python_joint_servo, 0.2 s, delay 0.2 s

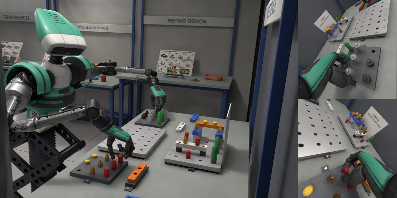R joints 50 63 -29 102 79 -70 -13, 552 -289 27, -1 0 -100, 79 61 -1, 32, tips 15 23 124, 24 71 125, 6 71 125, -10 40 66, -21 39 60. L joints 85 83 -73 104 105 -57 -29, 514 333 48, 1 0 -100, -71 71 -1, 37, tips 15 -21 125, 24 -73 125, 6 -73 126, -10 -40 67, -22 -39 60. Torso joints 177. Base. Camera 953 -1227 504, -29 93 -24, 95 30 4
right.servo_j([0.867, 1.095, -0.509, 1.788, 1.382, -1.216, -0.218])
right.gripper.move(0.032)
right.move_thumb(0.015, 0.023, 0.124)
right.move_index(0.024, 0.071, 0.125)
right.move_middle(0.006, 0.071, 0.125)
right.move_ring(-0.010, 0.040, 0.066)
right.move_little(-0.021, 0.039, 0.060)
left.servo_j([1.491, 1.453, -1.271, 1.823, 1.838, -1.000, -0.510])
left.gripper.move(0.037)
left.move_thumb(0.015, -0.021, 0.125)
left.move_index(0.024, -0.073, 0.125)
left.move_middle(0.006, -0.073, 0.126)
left.move_ring(-0.010, -0.040, 0.067)
left.move_little(-0.022, -0.039, 0.060)
torso.move(0.177)
base.move(0.000, 0.000, 0.000)

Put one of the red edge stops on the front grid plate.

right.gripper.move(0.033)
left.servo_j([1.485, 1.455, -1.274, 1.826, 1.836, -0.991, -0.511])
left.gripper.move(0.005)
left.move_thumb(0.016, -0.038, 0.122)
left.move_index(0.023, -0.061, 0.124)
left.move_middle(0.006, -0.060, 0.124)
left.move_ring(-0.010, -0.040, 0.064)
left.move_little(-0.021, -0.039, 0.058)
